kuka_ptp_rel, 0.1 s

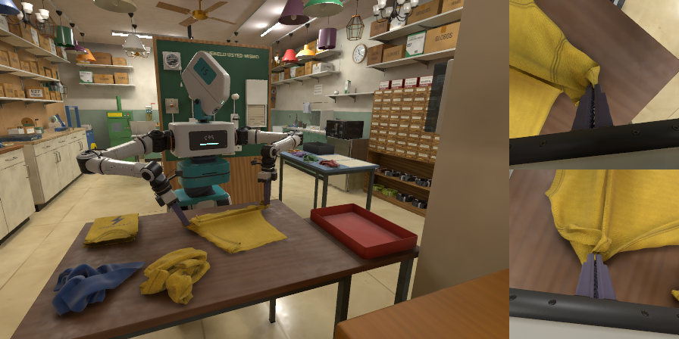R joints 64 67 -72 114 -83 69 -48, 406 -206 841, 2 44 -90, 100 0 2, 3. L joints 90 53 -97 120 86 -83 -79, 386 206 845, 0 -1 -100, -55 83 -1, 3. Torso joints 317. Base. Camera 1383 -437 1306, -84 48 -24, 50 87 0

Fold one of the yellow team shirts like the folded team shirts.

R: PTP_REL {A1 -0.11, A2 0.05, A3 -0.03, A4 -0.25, A5 0.04, A6 -0.06, A7 -0.34}
R: GRIP(0.0)
L: PTP_REL {A1 -0.29, A2 0.58, A3 -0.18, A4 0.05, A5 -0.34, A6 0.39, A7 -1.65}
L: GRIP(0.0)
